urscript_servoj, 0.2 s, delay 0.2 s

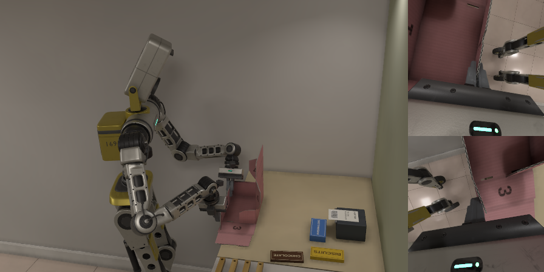R joints 7 39 -27 119 48 -84 -36, 355 -170 848, 15 32 -94, 96 -26 7, 0. L joints 23 10 -27 89 51 -95 -70, 409 34 841, -12 -52 -85, -97 23 0, 2. Torso joints 475. Base. Camera 408 -1735 1897, -5 92 -39, 100 3 -6
servoj([0.1151, 0.6875, -0.4649, 2.0812, 0.8376, -1.4685, -0.6356]) # right
rq_move(255) # right
servoj([0.3953, 0.1773, -0.4718, 1.5516, 0.8830, -1.6607, -1.2292]) # left
rq_move(249) # left
set_torso([0.475])
set_base([0.000, 0.000, 0.0000])

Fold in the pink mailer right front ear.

servoj([0.2977, 0.5577, -0.5460, 1.8922, 0.8092, -1.5016, -0.6586]) # right
servoj([0.3958, 0.1762, -0.4721, 1.5495, 0.8882, -1.6646, -1.2314]) # left
rq_move(255) # left
